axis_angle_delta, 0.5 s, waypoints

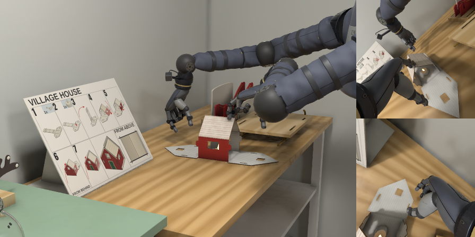R 617 -285 80, -40 22 -89, 78 -44 -45, 36, tips 15 12 124, 15 82 125, 6 44 74, -10 40 66, -21 39 59. L 394 -154 136, 13 -5 -99, -86 48 -14, 96, tips 15 13 123, 24 -107 124, 6 -107 125, -9 -41 66, -21 -39 59. Base. Camera 481 1485 520, 8 -97 -23, -100 -9 0

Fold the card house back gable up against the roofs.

right position: 0.5 -0.4 -0.6; rotation: -0.25 -0.96 0.09 0.9; gripper: 3.6; thumb: 0.0 0.0 0.0; index: -0.1 0.0 0.0; middle: 0.0 0.0 0.1; ring: 0.0 0.0 0.0; little: 0.0 0.0 0.0
left position: -1.2 0.4 -0.1; rotation: 0.55 0.82 0.14 0.4; thumb: 0.0 0.0 0.0; index: -0.1 0.2 0.0; middle: 0.1 0.1 0.0; ring: 0.0 0.1 -0.1; little: 0.0 0.0 0.0
base: 0.0 0.0 0.0
